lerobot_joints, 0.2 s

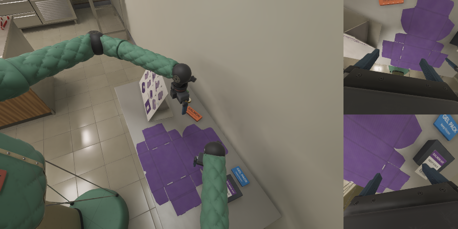R joints 69 38 -84 94 70 -82 8, 818 -158 976, 5 0 -100, 74 -67 4, 110. L joints 77 41 -81 100 80 -92 59, 806 166 1129, 0 0 -100, 2 -100 0, 110. Torso joints 869. Base. Camera 528 -328 1814, 25 53 -81, 91 -41 2
{"right_j1.pos": 68.7, "right_j2.pos": 38.2, "right_j3.pos": -84.4, "right_j4.pos": 94.0, "right_j5.pos": 69.9, "right_j6.pos": -81.7, "right_j7.pos": 8.4, "right_grip.pos": 100, "left_j1.pos": 77.3, "left_j2.pos": 40.8, "left_j3.pos": -80.6, "left_j4.pos": 99.5, "left_j5.pos": 80.3, "left_j6.pos": -92.3, "left_j7.pos": 58.6, "left_grip.pos": 100, "t1.pos": 869.3, "forward.pos": 0.0, "left.pos": 0.0, "turn_left.pos": 0.0}

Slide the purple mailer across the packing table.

{"right_j1.pos": 69.4, "right_j2.pos": 38.4, "right_j3.pos": -85.0, "right_j4.pos": 93.7, "right_j5.pos": 72.2, "right_j6.pos": -82.5, "right_j7.pos": 9.3, "right_grip.pos": 100, "left_j1.pos": 77.4, "left_j2.pos": 40.8, "left_j3.pos": -80.5, "left_j4.pos": 99.5, "left_j5.pos": 80.3, "left_j6.pos": -92.4, "left_j7.pos": 58.7, "left_grip.pos": 100, "t1.pos": 867.7, "forward.pos": 0.0, "left.pos": -0.1, "turn_left.pos": 0.0}
